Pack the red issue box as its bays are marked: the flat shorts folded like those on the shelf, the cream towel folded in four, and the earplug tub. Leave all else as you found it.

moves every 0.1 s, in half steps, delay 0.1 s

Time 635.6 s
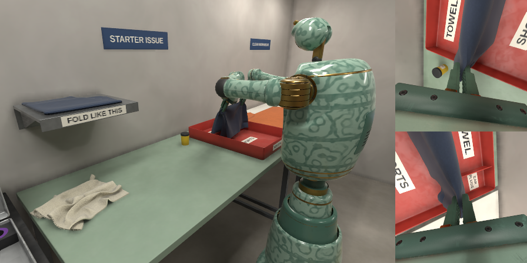C519 R571584638468591527432458560008e659550623 L535584595469591528568542440007e530536512

R527526478e527518495 L522528474
R528526476e529516496 L525528473
R530526477 L528526472
R530524477 L528522472
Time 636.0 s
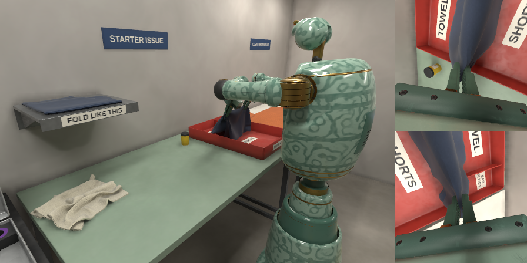C519 R578591633468591527432458560008e667553622 L541591590469591528568542440007e528538509

R532522476 L528520472
R532520476 L528520472
R532520476 L528522470
R531522475 L526522469
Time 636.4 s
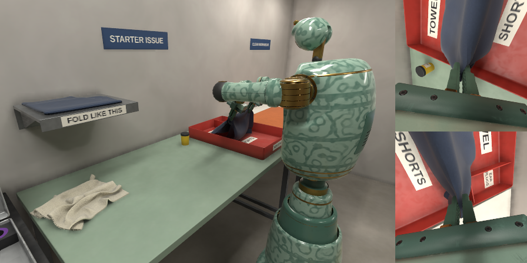C519 R584595627468591527432458560008e673554621 L548595585469591529568542440007e527540508

R531522475 L526522469
R531522475501500498500 L526522471498498499500
R532524476 L528524472
R532524478499500497500 L528524472496500499500
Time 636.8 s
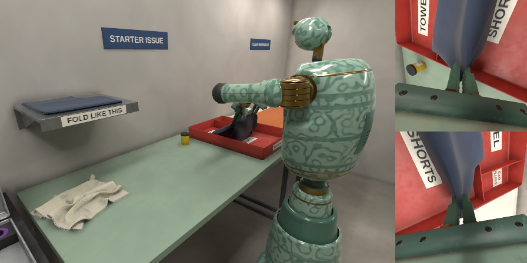C519 R589599623468591527432458560008e677554621 L553599580469591528568542440007e527541507

R532524478 L528524470
R531524475 L528524470
R531524475501500498500 L528524470496498499500
R530524477 L528524472
